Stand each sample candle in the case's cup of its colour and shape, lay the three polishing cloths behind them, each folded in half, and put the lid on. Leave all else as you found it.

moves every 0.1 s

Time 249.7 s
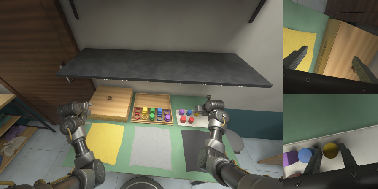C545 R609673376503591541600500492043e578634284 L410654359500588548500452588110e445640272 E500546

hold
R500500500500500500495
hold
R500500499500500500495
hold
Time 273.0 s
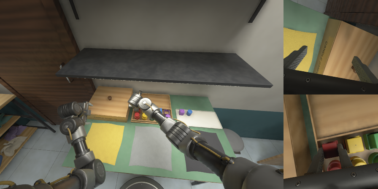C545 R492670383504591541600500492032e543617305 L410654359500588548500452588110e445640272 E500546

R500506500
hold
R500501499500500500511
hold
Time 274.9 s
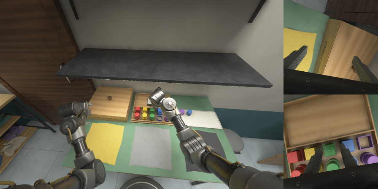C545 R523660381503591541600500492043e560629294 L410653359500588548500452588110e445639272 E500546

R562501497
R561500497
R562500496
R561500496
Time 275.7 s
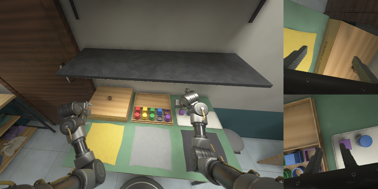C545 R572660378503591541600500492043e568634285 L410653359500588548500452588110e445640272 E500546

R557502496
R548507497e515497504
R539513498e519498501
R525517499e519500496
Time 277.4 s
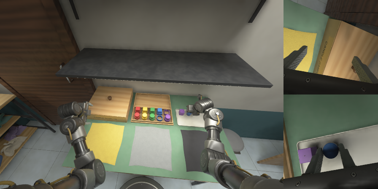C545 R594673377503591541600501492038e580634282 L410653359500588548500452588110e445640272 E500546

R501500500500500500495
hold
R500500500500500500495
hold
R500500500500500500495
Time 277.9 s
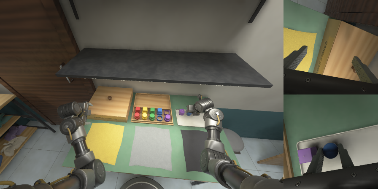C545 R594673377503591541600501492035e580634282 L410653359500588548500452588110e445640272 E500546

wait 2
R500492500
R500483500
R499472500
R496467499
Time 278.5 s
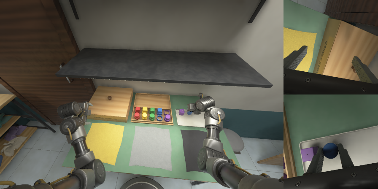C545 R594667377503591541600501492035e577634284 L410653359500588548500452588110e444640272 E500546

R486467497
R472472495
R457482492
R449492490
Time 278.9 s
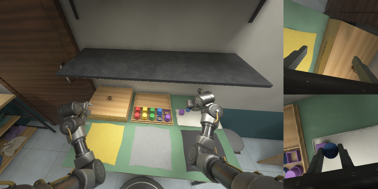C545 R585657375503591541600501491035e566633286 L410654359500588548500452588110e445640272 E500546

R445498489
R444500490
R444500490
R444500490
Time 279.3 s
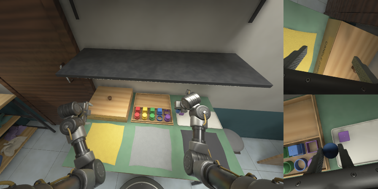C545 R567656372504591541600500491035e561636281 L410653359500588548500452588110e445640272 E500546

R443500489
R445500489
R447503490
R454505491
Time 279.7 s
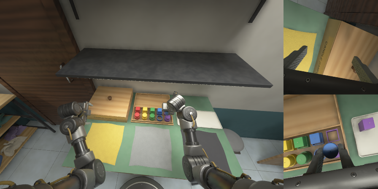C545 R544657368504591541600500491035e560637279 L410654359500588548500452588110e445640272 E500546

R465512494
R478518496
R489520498
R497516499
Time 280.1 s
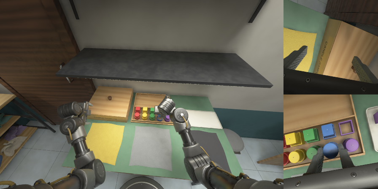C545 R534662366503591541600500491035e563637279 L410654359500588548500452588110e445640272 E500546

R500509500
R500504500
hold
hold
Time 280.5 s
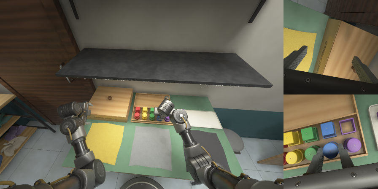C545 R534665366503591541600501492035e565637279 L410653359500588548500452588110e445640272 E500546

hold
R501501500
R501502499
R501505499
R500506499
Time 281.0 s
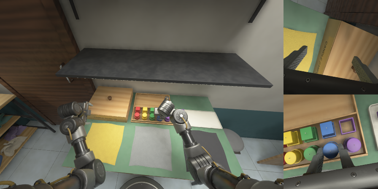C545 R534665366503591541600501492035e565637279 L410654359500588548500452588110e445640272 E500546

R500507500
R500507500
R500508500
R500509500
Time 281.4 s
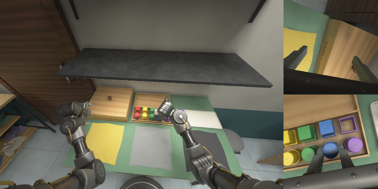C545 R534668365503591541600500492035e568637279 L410654359500588548500452588110e445640272 E500546

R500508500
R500506500
R500503500
R500502500500500500510
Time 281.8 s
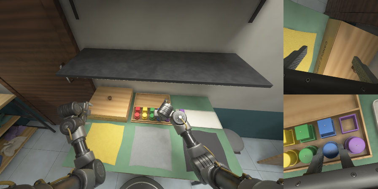C545 R534671366503591541600501492035e569637279 L410653359500588548500452588110e445640272 E500546

R500501500500500500508
hold
hold
hold
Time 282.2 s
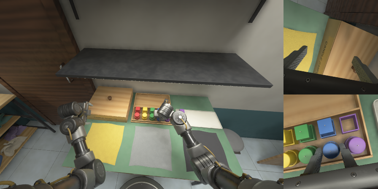C545 R534671366503591541600501492043e570637279 L410654359500588548500452588110e445640272 E500546

hold
R500492499
R501483500
R505475501
R511473503
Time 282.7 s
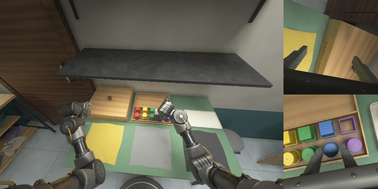C545 R535666366503591541600501492043e566637279 L410653359500588548500452588110e445640272 E500546

R526478507500501499500
R539486511e492498505
R549494514e500497507
R551498515499501500500e504496508
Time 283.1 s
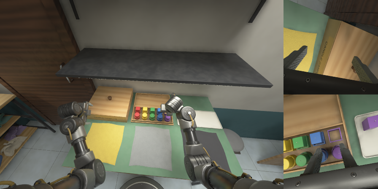C545 R547660369503591541600500491043e562637280 L410653359500588548500452588110e445640272 E500546

R553500515e511496508
R552500515500502499500e513495510
R551501514e516495511
R548503513e519494510
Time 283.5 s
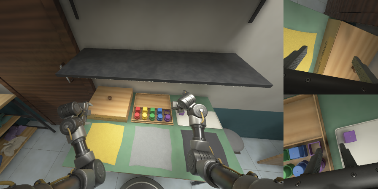C545 R566660375505591541599500490043e566635284 L410653359500588548500452588110e445640272 E500546

R540508511500501500500e521495506
R530514508
R518517504
R509517502
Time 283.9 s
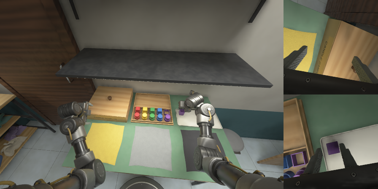C545 R579665378505591540599500489043e574634285 L410653359500588548500452588110e445640272 E500546

R502515501
R500514500
R500512500
R500510500
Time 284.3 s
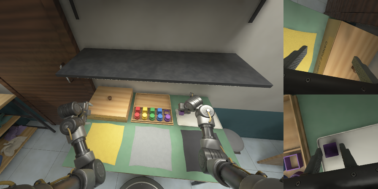C545 R579670378505591540599500489043e578634283 L410653359500588548500452588110e445640272 E500546

R500507500
R500506500
hold
hold
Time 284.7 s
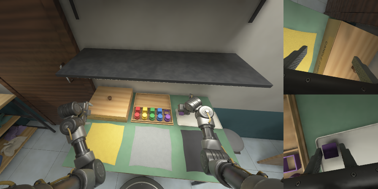C545 R579673378505591540599500489043e580634283 L410653359500588548500452588110e445640272 E500546

hold
R500499500500500500495
hold
R500500500500500500495
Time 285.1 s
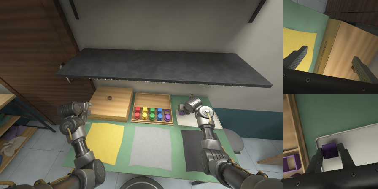C545 R579672378505591540599500489033e580634283 L410653359500588548500452588110e445640272 E500546

hold
R500500499500500500495
hold
R499500500500500500495
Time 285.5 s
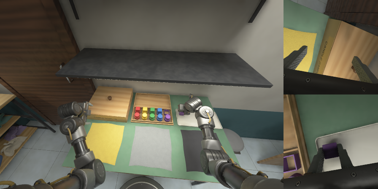C545 R579673378505591540599500489033e580634283 L410653359500588548500452588110e445640272 E500546

hold
hold
hold
R501492500
R500484500
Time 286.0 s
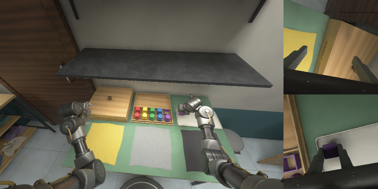C545 R579673378505591540599500489032e580634283 L410653359500588548500452588110e445640272 E500546

R500473500
R497467500
R485466500
R471472500500499500500
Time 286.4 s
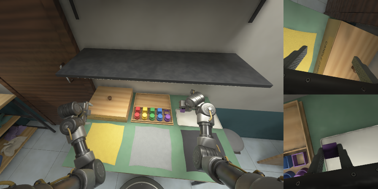C545 R578661378505591541599500489032e571633286 L410653359500588548500452588110e445640272 E500546

R456482499
R449492499500498500500
R447500499
R451505500
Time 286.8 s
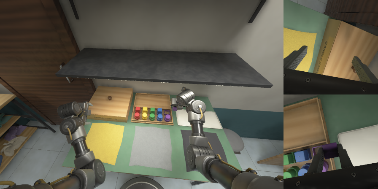C545 R560657378504591541600500490032e565633287 L410653359500588548500452588110e445640272 E500546

R464512500500499500500
R477518500
R490520500
R496517500
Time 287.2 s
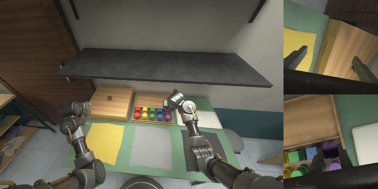C545 R550662378504591541600499491032e568633287 L410654359500588548500452588110e445640272 E500546

R500510499
hold
hold
hold
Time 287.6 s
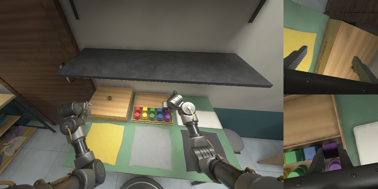C545 R550665378504591541600500491032e569633286 L410653359500588548500452588110e445640272 E500546

hold
R500501501
R500502502
R500504502
R500506501
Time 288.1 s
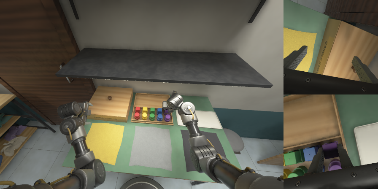C545 R550666379504591541600500491032e570633287 L410653359500588548500452588110e445640272 E500546

R500507500
R500508499
R500509499
R500509499
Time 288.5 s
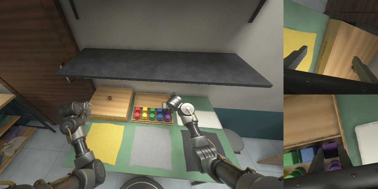C545 R550669378504591541600499491032e572633287 L410653359500588548500452588110e445640272 E500546

R500508500
R500506500
hold
R500501500500500500511
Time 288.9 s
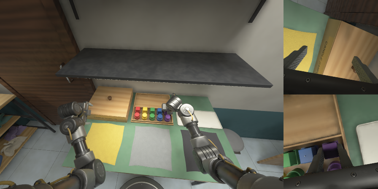C545 R550671379504591541600500491032e573633286 L410653359500588548500452588110e445640272 E500546

hold
hold
hold
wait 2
R500493500
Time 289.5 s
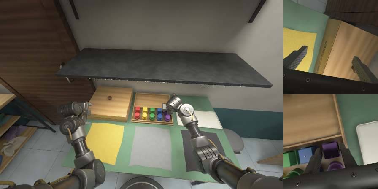C545 R550671379504591541600499491043e573633286 L410653359500588548500452588110e445640272 E500546

R500485500
R499477499
R499474498
R499476495
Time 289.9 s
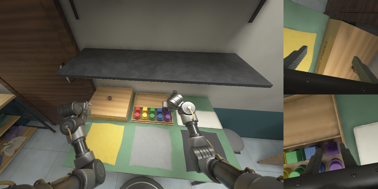C545 R550664378504591541600500491043e569633287 L410653359500588548500452588110e445640272 E500546

R499480494
R500488495
hold
hold
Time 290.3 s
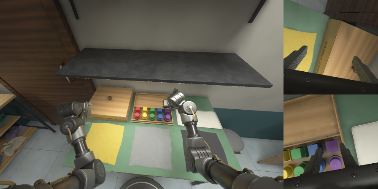C545 R549659377504591541600500491043e564634286 L410653359500588548500452588110e445640272 E500546

hold
B496500499
B485500494
B470500488
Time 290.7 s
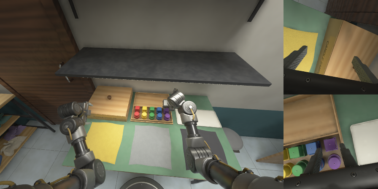C546 R549659376504591540600499491043e564633285 L410654358500588547500453588110e445639271 E500546

B455501482
B445501479
L501498497 B439501477
R500499499 B441501478
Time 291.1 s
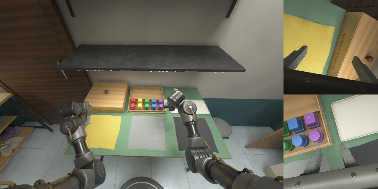C545 R549659377504591541600500491043e563634290 L410653359500588548500452588110e444640275 E500546

B449501480
R499501502 L499501502 B460501485
B475500491
hold
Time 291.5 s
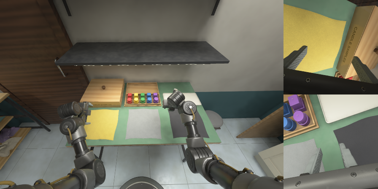C545 R549658377504591541600500491043e564634287 L410653360500588548500452588110e444640273 E500546

hold
hold
hold
hold
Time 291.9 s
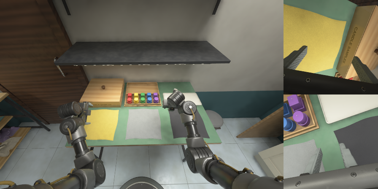C545 R549659376504591541600499491043e564634286 L410654359500588548500452588110e445639272 E500546

hold
hold
R499501501499498499500
R498501500499495498500
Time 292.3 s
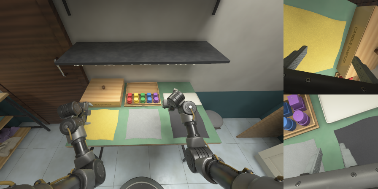C545 R549659376504591540600499493043e564634286 L410654359500588548500452588110e445639272 E500546

R496501499499492496500
R494501498498489495500e500501499
R493502497497486493500e499501498
R492503496496483493500e497501498
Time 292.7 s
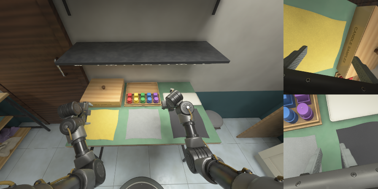C545 R547659376505592538599492508043e564634286 L410653359500588548500452588110e445639272 E500546

R491503496496481492500e497500499
R489504495495478491500e497500500
R488505494495476490500e497501500
R487505493494474490500e496501500
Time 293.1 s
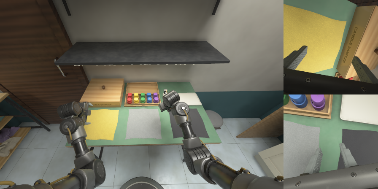C545 R543661374505594534591482537043e562634286 L410653359500588548500452588110e445639272 E500546

R487505491494473491500e496500499
R487505490493472491500e496500499
R486506489493471492500e496500499
R486506488493470492500e497500499
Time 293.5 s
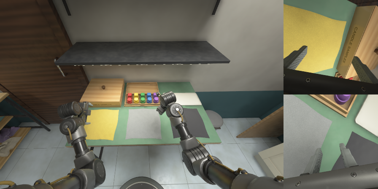C545 R538663370504596527570478568043e561634286 L410653359500588548500452588110e445639272 E500546

R485506488494470493500e496500499
R486506487494471494500e497500499
R487506487494472495500e496501499
R487506487495473496500e497500499
